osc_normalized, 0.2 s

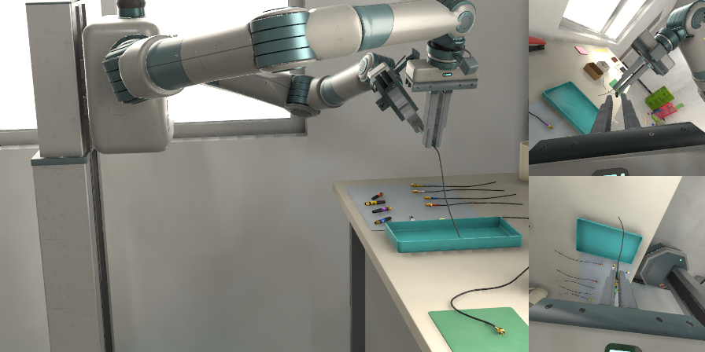R 659 -362 213, -4 29 -96, -99 -12 0, 8. L 648 -270 234, 12 -95 -30, -58 -31 76, 20. Camera 233 -1939 563, 6 97 -25, 100 -7 -3

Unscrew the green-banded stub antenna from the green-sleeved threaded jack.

[0.000, 0.000, 0.000, 0.000, 0.000, 0.000, 1.00, 0.000, 0.000, 0.000, 0.000, 0.000, 0.000, 0.68]
